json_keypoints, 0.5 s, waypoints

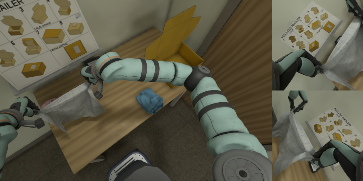R 512 -131 388, 8 3 -100, 92 39 8, 0, tips 13 30 105, 18 41 105, 4 43 107. L 528 93 389, 8 -2 -100, -97 22 -8, 0, tips 10 -33 104, 18 -40 105, 3 -42 105. Base. Camera 196 -96 897, 32 -28 -91, -60 -80 3
{"right": {"points": [502.9, -134.7, 507.6, 502.8, -134.5, 387.1, 521.2, -126.7, 388.8], "thumb": [12.7, 29.5, 105.2], "index": [17.7, 41.3, 105.2], "middle": [3.8, 42.7, 106.6]}, "left": {"points": [518.6, 95.0, 508.3, 518.4, 94.8, 387.9, 537.9, 90.5, 389.5], "thumb": [10.1, -33.3, 103.8], "index": [18.1, -39.5, 104.6], "middle": [3.0, -42.0, 105.2]}, "base": [0.0, 0.0, 0.000]}

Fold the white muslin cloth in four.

{"right": {"points": [528.1, -129.7, 502.0, 527.4, -130.3, 381.6, 546.2, -123.7, 383.1], "thumb": [18.6, 70.9, 79.4], "index": [14.2, 13.8, 88.2], "middle": [4.9, 27.1, 96.5]}, "left": {"points": [529.5, 90.7, 503.1, 530.1, 90.7, 382.7, 549.6, 86.3, 384.5], "thumb": [18.4, -70.6, 79.8], "index": [14.0, -14.6, 88.0], "middle": [4.5, -29.4, 97.4]}, "base": [-0.1, 0.0, 0.000]}
